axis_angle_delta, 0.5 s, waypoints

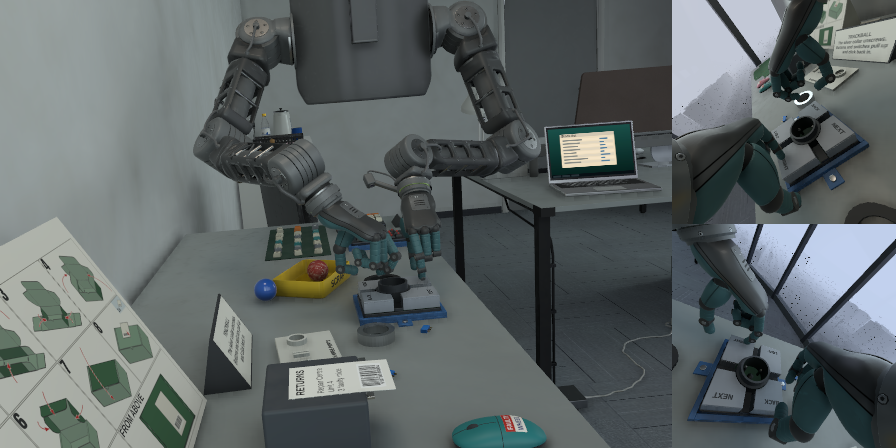R 607 -80 73, 0 0 -100, 39 92 0, 18, tips 17 24 106, 17 70 108, 6 44 74, -10 40 66. L 511 24 53, 2 1 -100, -100 -1 -2, 34, tips 15 -13 124, 15 -80 125, 6 -44 74, -10 -40 66. Base. Camera 1637 -175 391, -98 5 -21, 6 99 -8

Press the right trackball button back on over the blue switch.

right position: -0.1 0.0 0.0; gripper: 1.8; thumb: 0.0 0.0 0.0; index: 0.0 0.0 0.0; middle: 0.0 0.0 0.0; ring: 0.0 0.0 0.0
left position: -0.2 0.0 -0.7; rotation: -0.29 0.96 -0.01 0.5; gripper: 3.4; thumb: 0.0 0.0 0.0; index: 0.0 -0.1 0.0; middle: 0.0 0.0 0.0; ring: 0.0 0.0 0.0
base: 0.0 0.0 0.0
